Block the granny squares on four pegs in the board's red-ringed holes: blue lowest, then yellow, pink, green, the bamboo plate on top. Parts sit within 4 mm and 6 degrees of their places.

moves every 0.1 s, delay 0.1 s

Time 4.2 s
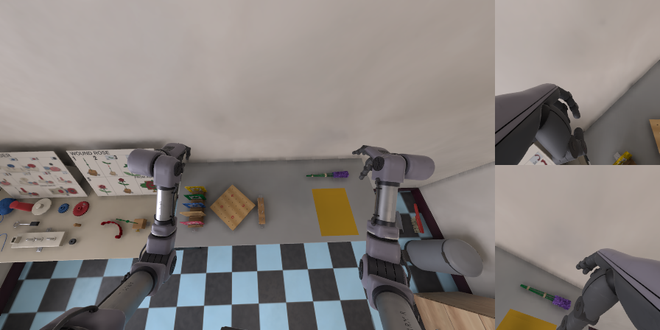C564 R622658324500600500515500599096t515488623i526605624m505606625r484606622l460602603e593636232 L438654330500600500485500401007t515469609i522438609m505456575r489460566l473462560e431650238

B465512427
B464512423
B462513419
B461514419
B461514418
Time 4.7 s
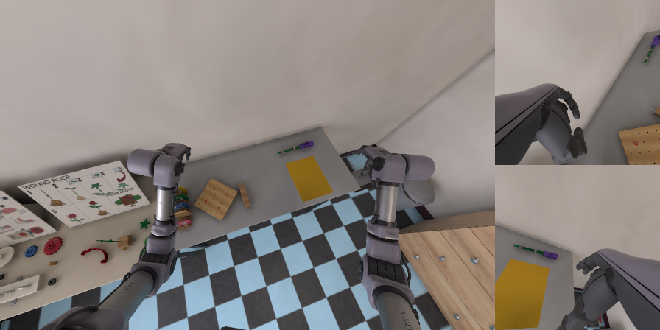C564 R622658324500600500515500599096t515488623i526605624m505606625r484606622l460602603e593637233 L438655328500600500485500401007t515469609i522438609m505456575r489460566l473462560e431650237

B461514418
B462513419
B463513421
B465512426
B467512430
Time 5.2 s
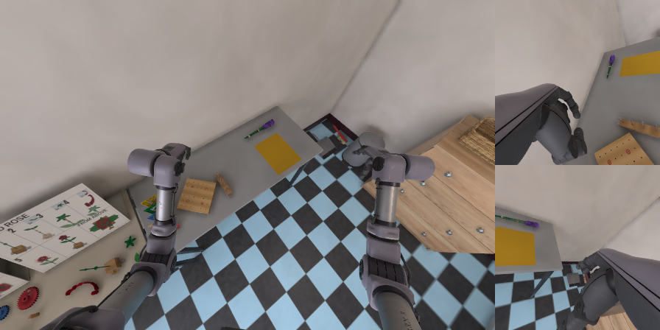C564 R621657322500600500515500599096t515488623i526605624m505606625r484606622l460602603e592635231 L437653327500600500485500401007t515469609i522438609m505456575r489460566l473462560e430649236

B470510437
B473509443
B476507451
B481506460
B485505469
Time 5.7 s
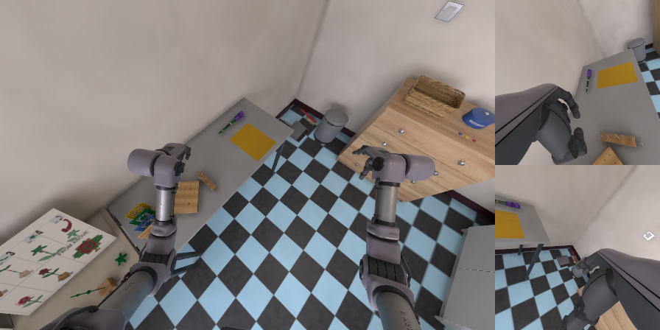C563 R622662325500600500514500599096t515488623i526605624m505606625r484606622l460602603e593640231 L438659328500600500486500401007t515469609i522438609m505456575r489460566l473462560e431654238

B489503477
B494501487
hold
hold
hold
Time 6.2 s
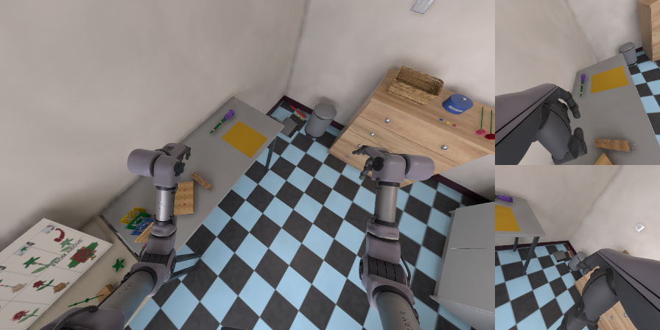C563 R618656326500600500513500599096t515488623i526605624m505606625r484606622l460602603e591634230 L433652327500600500487500401007t515469609i522438609m505456575r489460566l473462560e429648235

hold
hold
hold
L490506495500504500500
L480513490501508499500
L468520485502512499500
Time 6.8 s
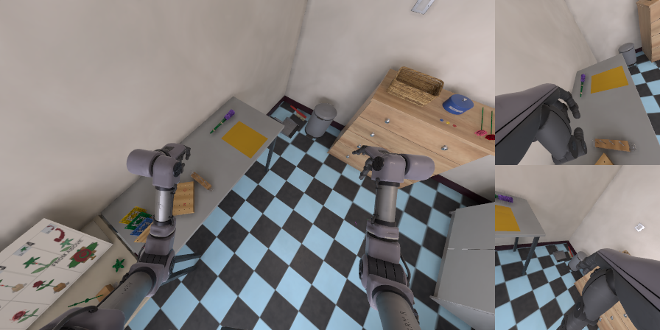C563 R618656326500600500513500599096t515488623i526605624m505606625r484606622l460602603e591634230 L432653326500600500485500401007t515469609i522438609m505456575r489460566l473462560e425648234

L463526483502515499500
L461530481502515498500
L462533481502515498500
L464535482501513498500
L466537484501511498500
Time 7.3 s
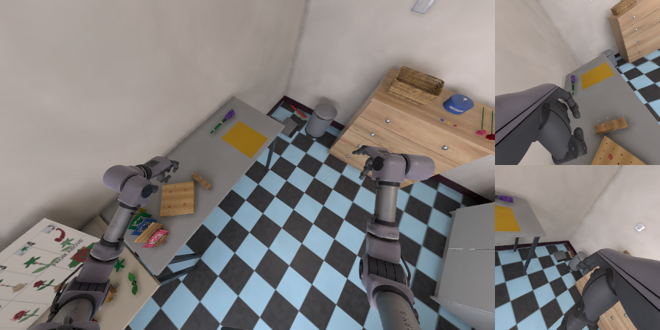C563 R618656326500600500513500599096t515488623i526605624m505606625r484606622l460602603e591634230 L414667317502600503461503408007t515469609i522438609m505456575r489460566l473462560e386634216

L468538485502510498500
L470540486502511499500
L473538487501510499500
L478534489501509499500
L486527493
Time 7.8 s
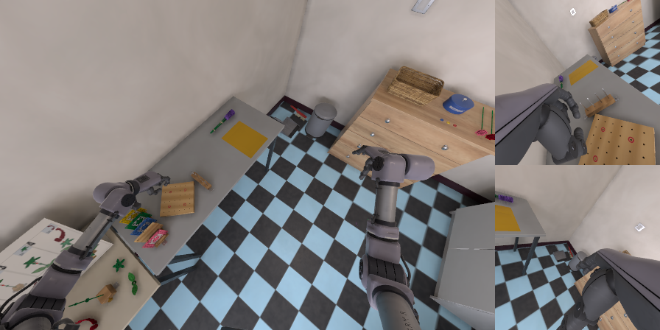C563 R618656326500600500513500599096t515488623i526605624m505606625r484606622l460602603e591634230 L398688309505600504444506418007t515469609i522438609m505456575r489460566l473462560e374622210

L493519497500502500500
L499510499
hold
hold
hold
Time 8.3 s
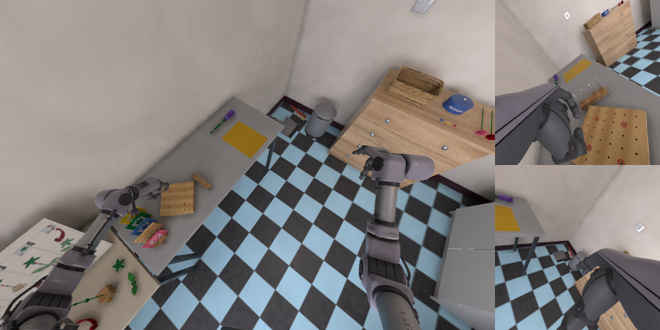C563 R618656326500600500513500599096t515488623i526605624m505606625r484606622l460602603e591634230 L394696307506600504440507420007t515469609i522438609m505456575r489460566l473462560e376625210

hold
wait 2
L506503511
L514507523
L522511535
L526514542
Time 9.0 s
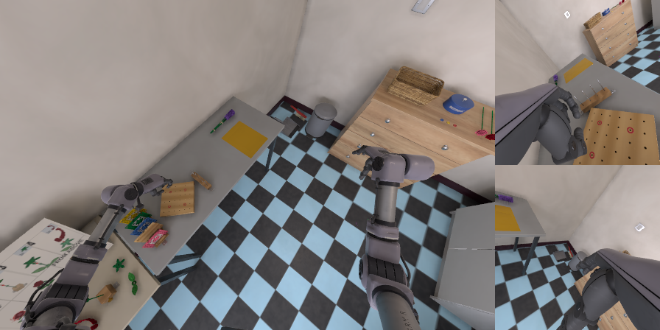C563 R618656326500600500513500599096t515488623i526605624m505606625r484606622l460602603e591634230 L398698314506600504440507420007t515469609i522438609m505456575r489460566l473462560e381630214

L528514545
L530514546
L529514545
L527514544
L521514534
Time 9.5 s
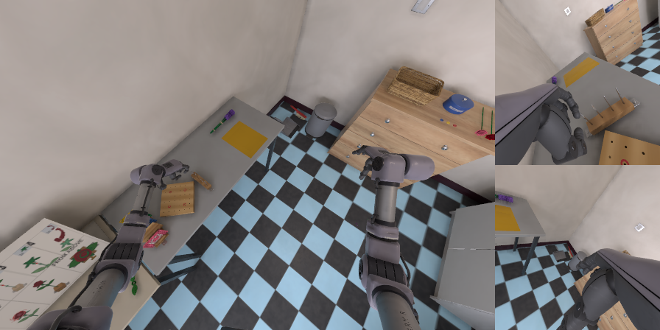C563 R618656326500600500513500599096t515488623i526605624m505606625r484606622l460602603e591634230 L412706337507600504440507421007t515469609i522438609m505456575r489460566l473462560e406640238

L513515521
L506516509
L502515503
L500509501
hold
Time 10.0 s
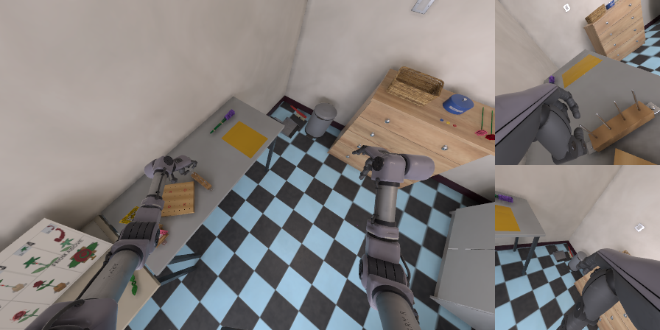C563 R618656326500600500513500599096t515488623i526605624m505606625r484606622l460602603e591634230 L418714345506600504440507421007t515469609i522438609m505456575r489460566l473462560e417637253

hold
hold
L500500500500501500500
L500500500
hold
hold
